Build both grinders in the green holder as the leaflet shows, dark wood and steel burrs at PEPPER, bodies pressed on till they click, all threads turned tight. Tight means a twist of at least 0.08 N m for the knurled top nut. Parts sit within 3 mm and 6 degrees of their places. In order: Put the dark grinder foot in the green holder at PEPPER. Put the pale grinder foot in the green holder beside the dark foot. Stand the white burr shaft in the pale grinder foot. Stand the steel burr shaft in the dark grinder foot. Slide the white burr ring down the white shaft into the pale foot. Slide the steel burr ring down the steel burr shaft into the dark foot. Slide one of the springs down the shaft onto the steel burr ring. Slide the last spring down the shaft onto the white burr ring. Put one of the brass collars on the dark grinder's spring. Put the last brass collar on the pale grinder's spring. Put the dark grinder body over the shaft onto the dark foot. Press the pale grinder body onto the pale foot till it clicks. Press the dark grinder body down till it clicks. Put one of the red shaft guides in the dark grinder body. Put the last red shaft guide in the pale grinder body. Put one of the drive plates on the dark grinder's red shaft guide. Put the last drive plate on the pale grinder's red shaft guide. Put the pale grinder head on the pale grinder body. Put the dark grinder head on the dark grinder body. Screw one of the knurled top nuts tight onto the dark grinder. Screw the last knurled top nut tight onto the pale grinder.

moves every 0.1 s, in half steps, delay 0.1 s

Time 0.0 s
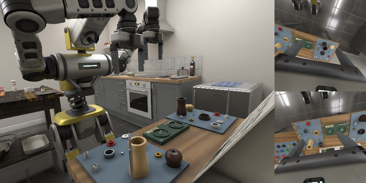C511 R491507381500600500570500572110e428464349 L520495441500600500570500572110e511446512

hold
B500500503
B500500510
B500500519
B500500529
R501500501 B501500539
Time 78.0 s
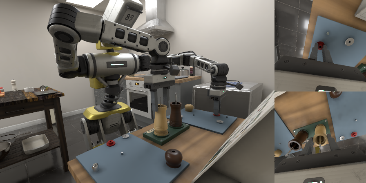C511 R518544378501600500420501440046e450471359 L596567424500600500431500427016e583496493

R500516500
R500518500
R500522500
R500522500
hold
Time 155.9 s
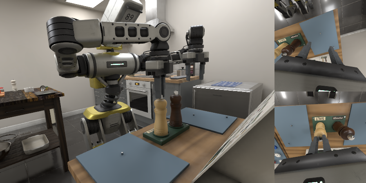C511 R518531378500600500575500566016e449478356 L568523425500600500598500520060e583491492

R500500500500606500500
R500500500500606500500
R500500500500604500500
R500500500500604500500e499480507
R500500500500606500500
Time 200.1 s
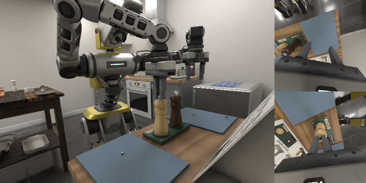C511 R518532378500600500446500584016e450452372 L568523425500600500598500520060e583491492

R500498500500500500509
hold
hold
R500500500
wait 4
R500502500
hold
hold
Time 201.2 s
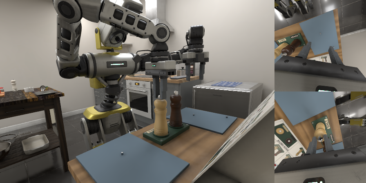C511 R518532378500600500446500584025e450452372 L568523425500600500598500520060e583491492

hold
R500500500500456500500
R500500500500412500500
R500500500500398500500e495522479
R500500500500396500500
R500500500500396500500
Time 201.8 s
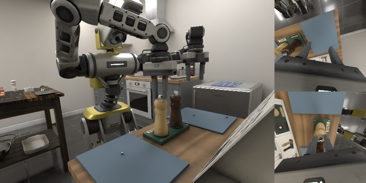C511 R518532378500600500407500537025e449457367 L568523425500600500598500520060e583491492

R500502500500396500500
R500502500500396500500
R500500500500396500500
R500500500500398500500
R500500500500404500500e500516489
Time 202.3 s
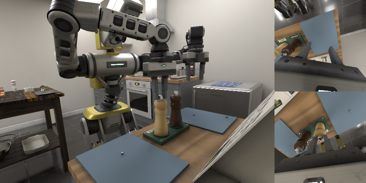C511 R518532378500600500418500443025e449464361 L568523425500600500598500520060e583491492

R500500500499440499500
hold
R500500500500498500500
R501500499500500500475
hold
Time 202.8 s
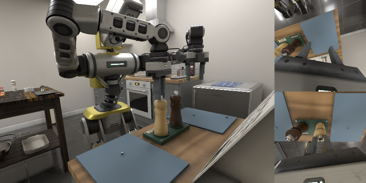C511 R518532378500600500443500418025e448465361 L568523425500600500598500520060e583491492

hold
hold
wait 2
R500500500500544500500
R500500500500586500500
R499500501500602500500
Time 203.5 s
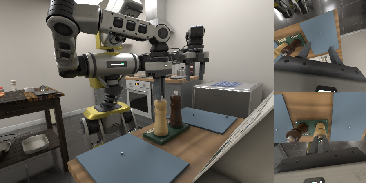C511 R518532378500600500426500432016e449463362 L568523425500600500598500520060e583491492

R499500501500604500500
R500500500501606501500e502472521
R501500499501606501500
R500500500500604500500
R500500500500604500500
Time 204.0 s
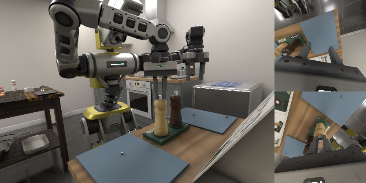C511 R518532378500600500403500523016e450457367 L568523425500600500598500520060e583491492

R500500500500604500500
R500500500500598500500
R500500500500562500500
R500500500500522500500
hold
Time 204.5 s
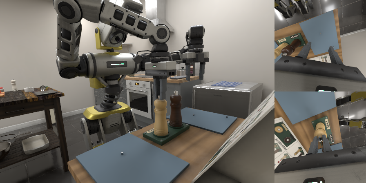C511 R518532378500600500445500584016e451452372 L568523425500600500598500520060e583491492

hold
R500500500500514500500
R500500500500526500500
R500500500500518500500
hold
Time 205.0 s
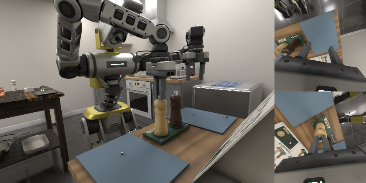C511 R518532378500600500454500589015e451451373 L568523425500600500598500520060e583491492

hold
R500500500500516500500
R500500500500530500500
R500500500500522500500
hold
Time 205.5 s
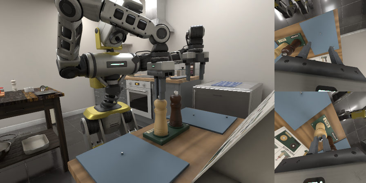C511 R518532378500600500467500595016e451450374 L568523425500600500598500520060e583491492

hold
R500500500500502500510
hold
hold
hold
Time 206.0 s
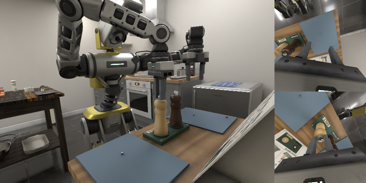C511 R518532378500600500469500595025e451450374 L568523425500600500598500520060e583491492

hold
hold
R499480499
R491462495500498500535
R478462482500496500500
R462474468500494500500
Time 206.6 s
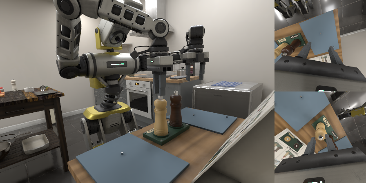C511 R516526376500600500468500595060e447448374 L568523426500600500598500520060e583491492

R443486453500492500500
R428492442500488500500
R423496436500486500500
R423498436500488500500
R424496438500488500500
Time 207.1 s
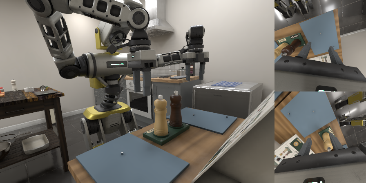C511 R497524361500600500458500591060e427448366 L568523425500600500598500520060e583491492

R428496442499488501500
R444498454499490501500e444524478
R462500470
R481500485500498500500
hold
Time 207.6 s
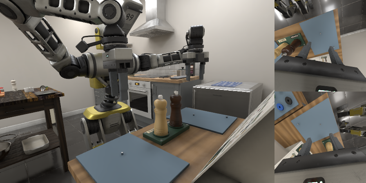C511 R484523350501600500451500587060e414453362 L568523425500600500598500520060e583491492

hold
hold
hold
hold
hold
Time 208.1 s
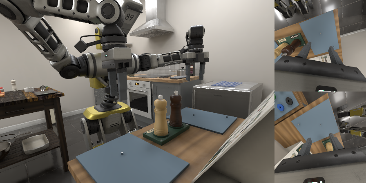C511 R484523350500600500451500587060e414453362 L568523425500600500598500520060e583491492

hold
hold
hold
hold
hold
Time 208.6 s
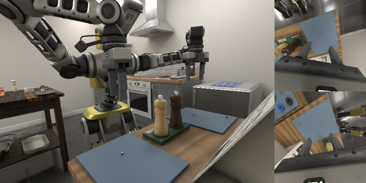C511 R484523351500600500451500587060e414453362 L568523425500600500598500520060e583491492

done
